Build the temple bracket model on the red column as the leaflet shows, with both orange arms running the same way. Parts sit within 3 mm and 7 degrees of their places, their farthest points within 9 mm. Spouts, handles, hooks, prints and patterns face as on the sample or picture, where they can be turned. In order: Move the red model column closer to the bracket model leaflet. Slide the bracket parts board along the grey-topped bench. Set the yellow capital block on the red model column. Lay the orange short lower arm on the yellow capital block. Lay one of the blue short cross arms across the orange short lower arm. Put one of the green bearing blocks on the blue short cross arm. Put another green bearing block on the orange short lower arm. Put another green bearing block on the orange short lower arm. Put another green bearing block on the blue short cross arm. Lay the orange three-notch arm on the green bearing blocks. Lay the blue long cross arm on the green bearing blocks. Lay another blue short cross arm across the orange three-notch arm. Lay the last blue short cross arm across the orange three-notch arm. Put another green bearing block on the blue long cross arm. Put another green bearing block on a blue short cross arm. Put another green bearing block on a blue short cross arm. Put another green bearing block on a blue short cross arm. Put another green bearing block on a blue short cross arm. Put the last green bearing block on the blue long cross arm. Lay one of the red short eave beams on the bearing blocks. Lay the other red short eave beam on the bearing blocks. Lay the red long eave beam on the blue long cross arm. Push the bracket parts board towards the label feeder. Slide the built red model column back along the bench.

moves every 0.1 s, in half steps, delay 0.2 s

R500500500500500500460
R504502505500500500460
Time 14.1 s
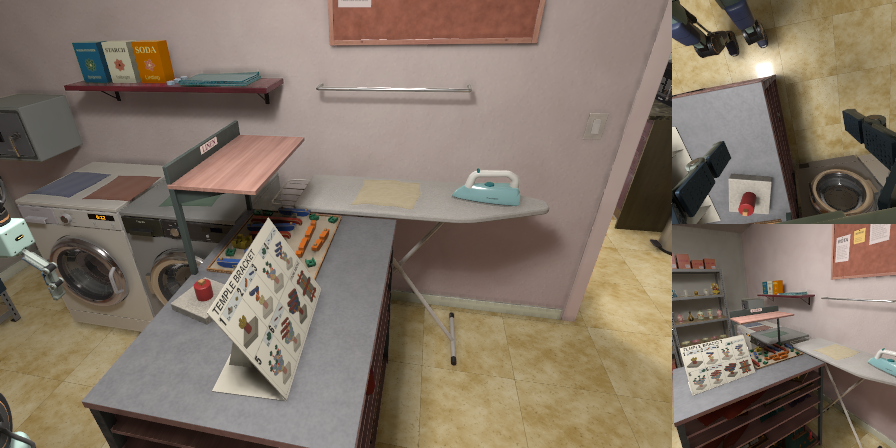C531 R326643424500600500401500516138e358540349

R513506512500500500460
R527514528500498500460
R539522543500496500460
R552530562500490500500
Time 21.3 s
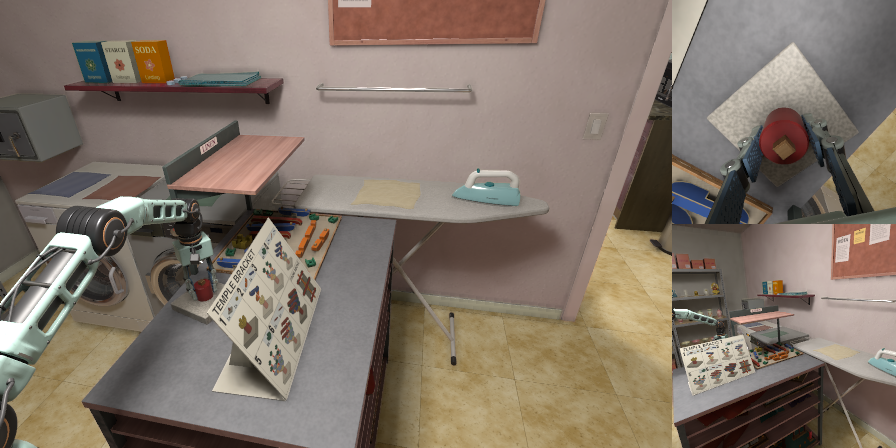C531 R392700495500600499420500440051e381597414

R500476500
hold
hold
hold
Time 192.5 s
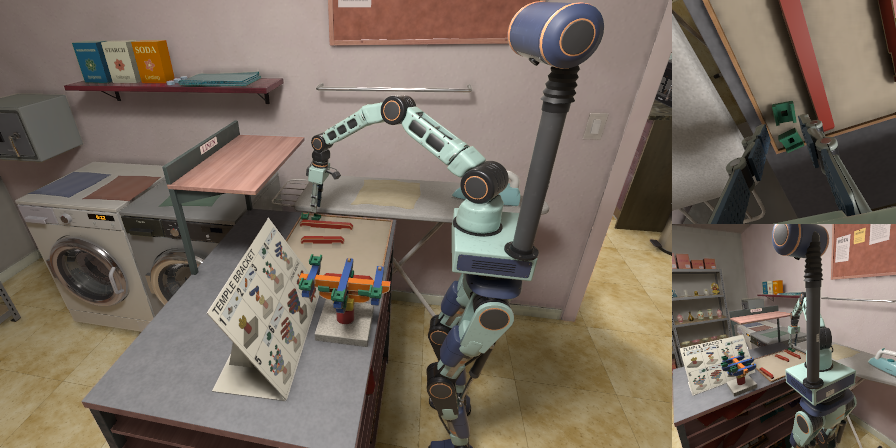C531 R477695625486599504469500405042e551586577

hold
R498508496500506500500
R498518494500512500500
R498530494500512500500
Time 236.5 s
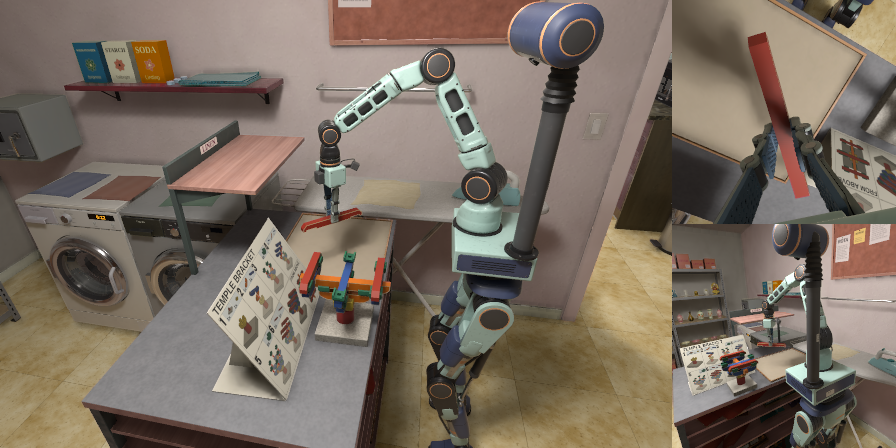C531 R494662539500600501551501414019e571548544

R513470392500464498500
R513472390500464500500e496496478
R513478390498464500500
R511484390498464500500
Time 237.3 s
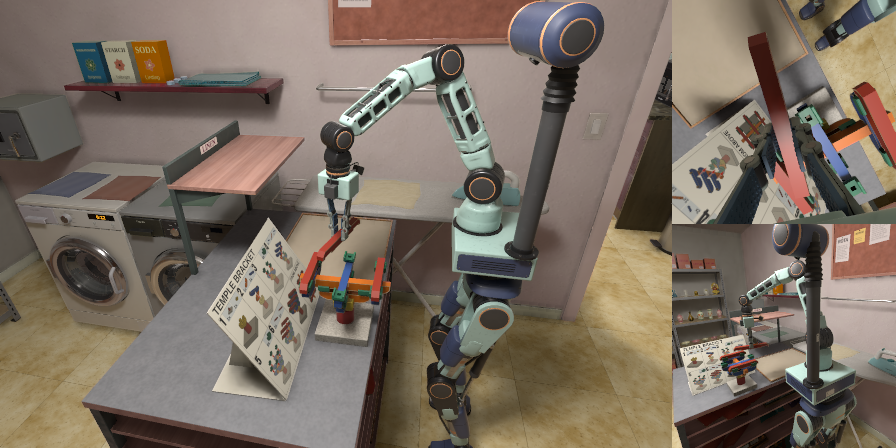C531 R499651494500600501587500450019e570546531

R508524422498474500500
R506522448498482500500
R504516470498490500500
R502508488
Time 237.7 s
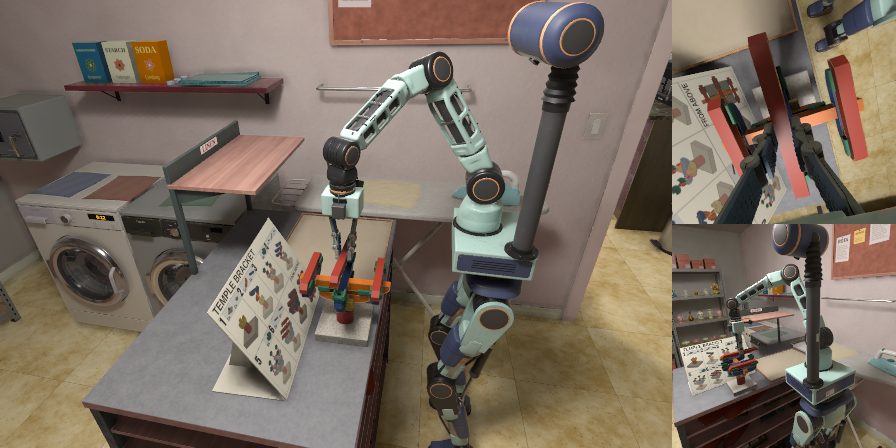C531 R502653472500600501596500473019e562550525

hold
hold
hold
R498508500500498502500
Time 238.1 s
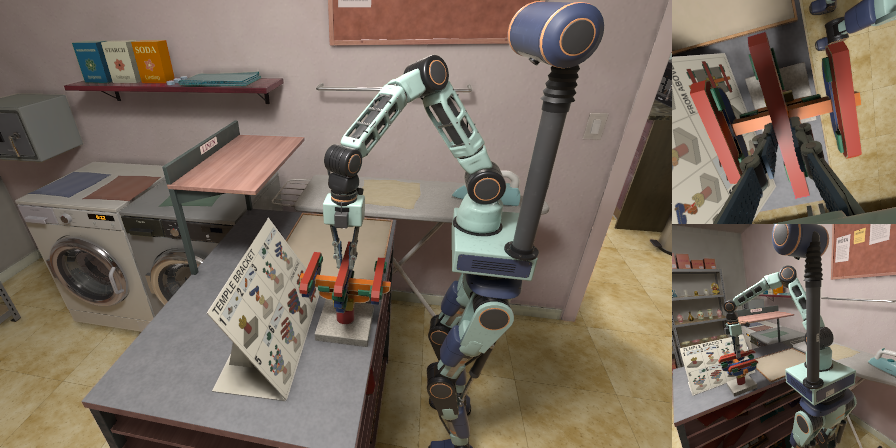C531 R503656467500600500598500479019e559552524

R496516500502498504500
R496518500
R498518500
R498516502500502500500
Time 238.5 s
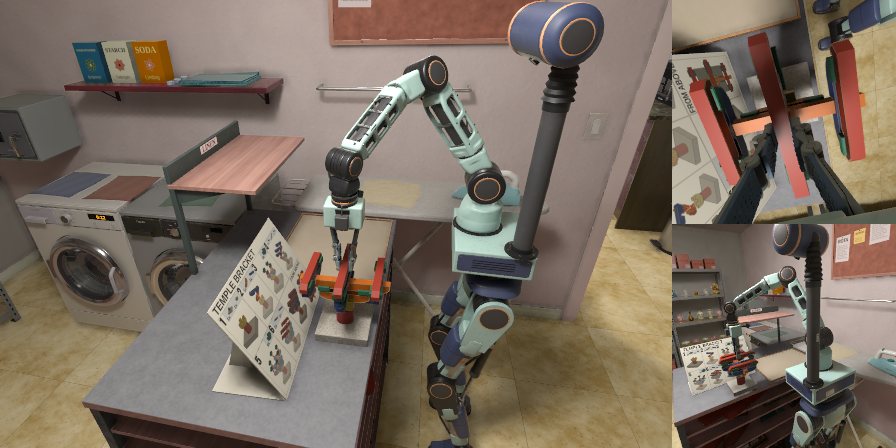C531 R502659466499600501598502480019e559552524

R496516502
R496522500
R498528500
R498524500
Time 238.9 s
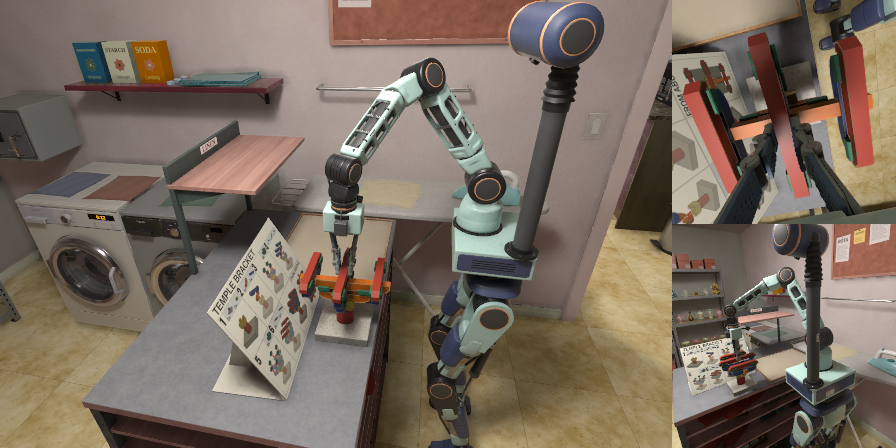C531 R502662467499600501598502479019e557553523

hold
hold
R500510500500500500540
R500502500500500500540
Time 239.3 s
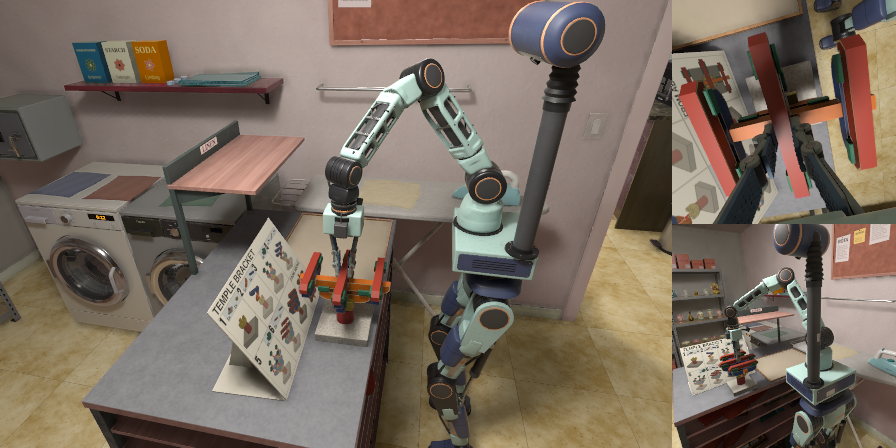C531 R501663467498600501598502479019e556554523

R500496500500500500540
R500490500500500500540
R500484500500500500540
R500476502500500500540
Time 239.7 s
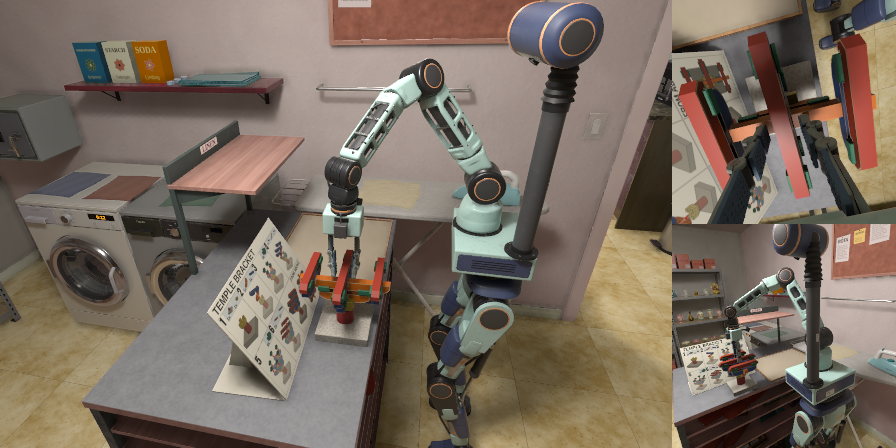C531 R502663467499600501598501479049e557554523

R504458510500502500540e520488512
R508446522500504500540
R514450552500510498540
R522462580500518498500
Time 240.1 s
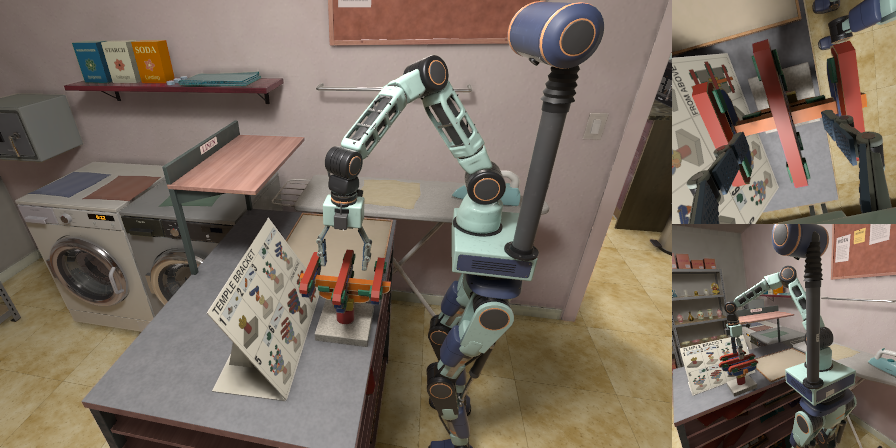C531 R502656468499600500598501478105e559552524

R531478606500530496500
R537494620500540494500
R539510626500548494500
R541520622500550492500
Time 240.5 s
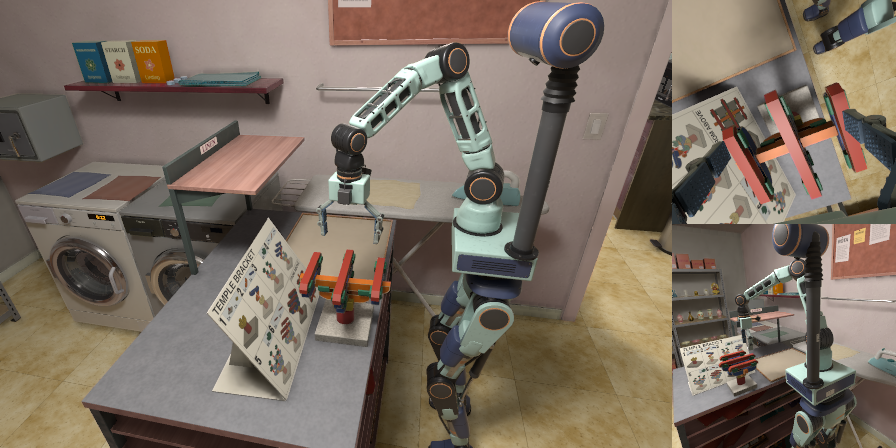C531 R507649487500600500592500462138e573545529

R545530618502552492500
R551540614502552492500
R557550608502552494500
R558560602504552494500
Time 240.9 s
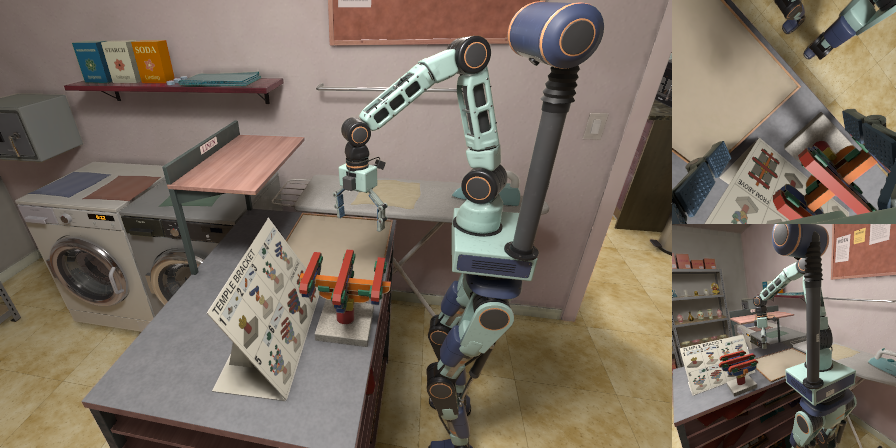C531 R515653510504600499575496433138e587540530

R560570594504550492500
R560574586504550492500
R562580584506552492500
R562584578506550492500
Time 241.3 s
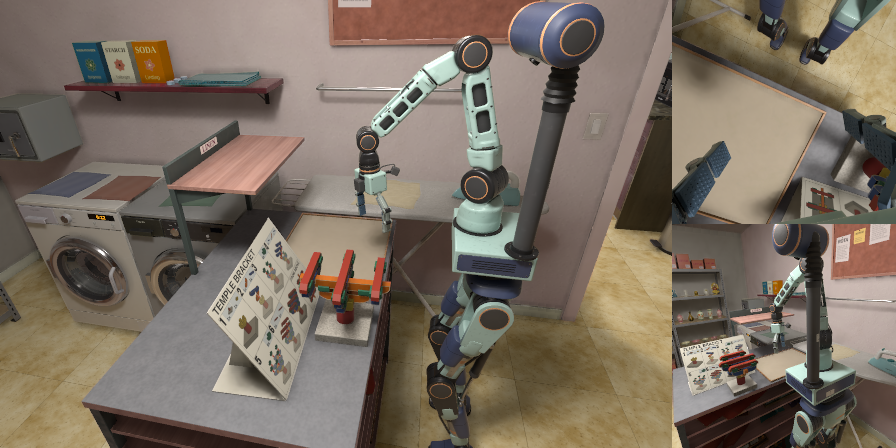C531 R530668534509600497539493408138e590540532

R556590572506548494500e462524562
R550592566508548494500e454532566
R540586550508542494500
R526574534506534494500
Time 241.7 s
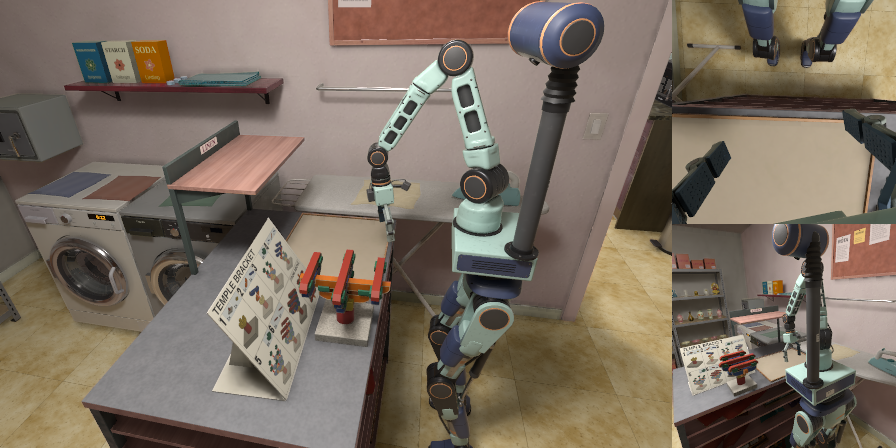C531 R542684549513599496506495400138e584544543

R512554518504524496500
R504534508504514498500
R500514502
hold
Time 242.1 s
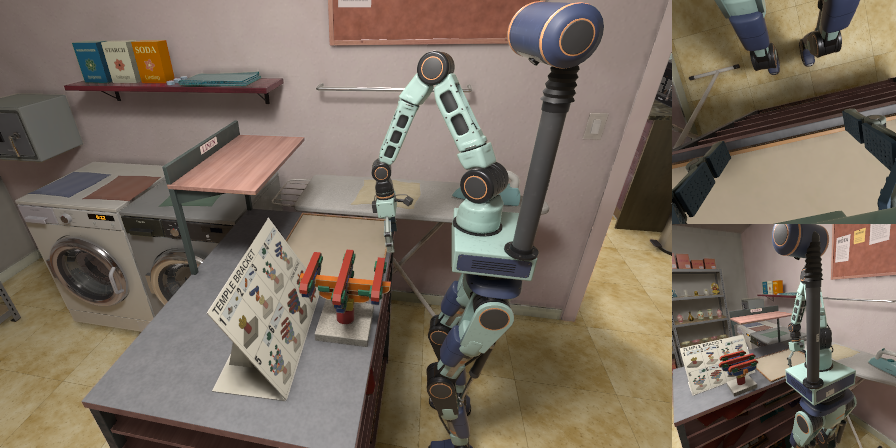C531 R548700557516599495479499402138e573551554

R500500500
hold
R500502500
R500508496
R498518494
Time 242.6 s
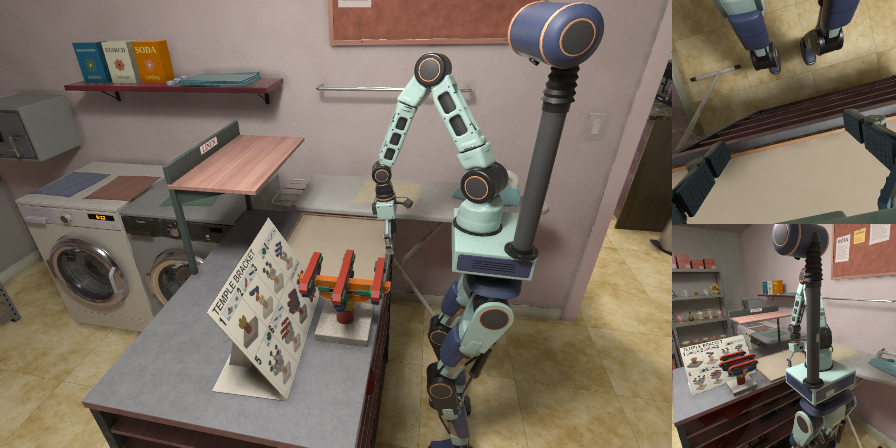C531 R549702557517599496477500403138e571552554

R498532492
R498542492
R498538496
R498526500
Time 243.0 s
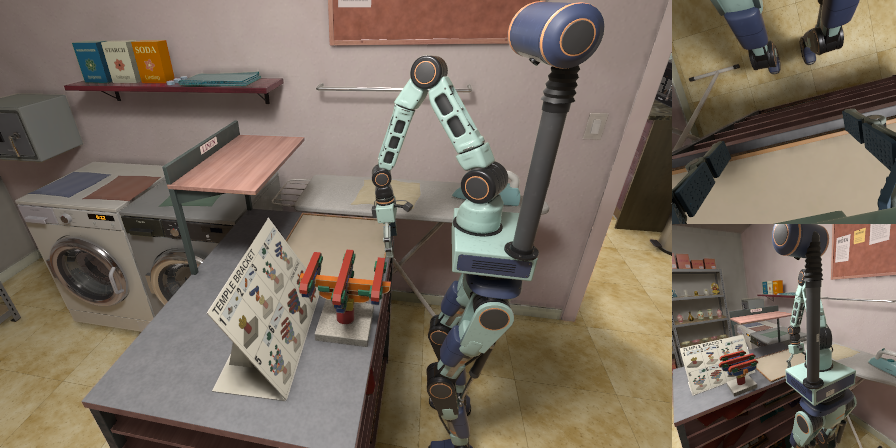C531 R548706556517599496477500403138e567555555

R492512502
R478502504
R460498510
R440498516500500502500
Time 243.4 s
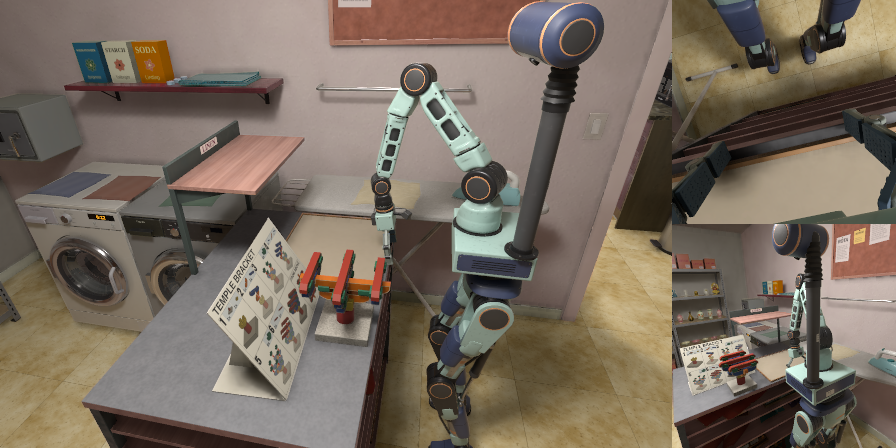C531 R548712556517599496477500403138e562559556

R424500522
R420500522
R424500520
R422500522
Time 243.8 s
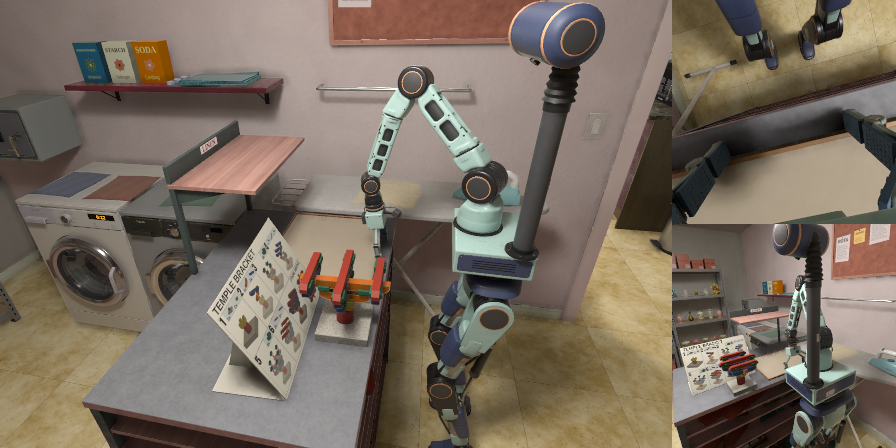C531 R540712558517598496476500403138e559562558

R422500522
R420500522
R420498522
R422498522
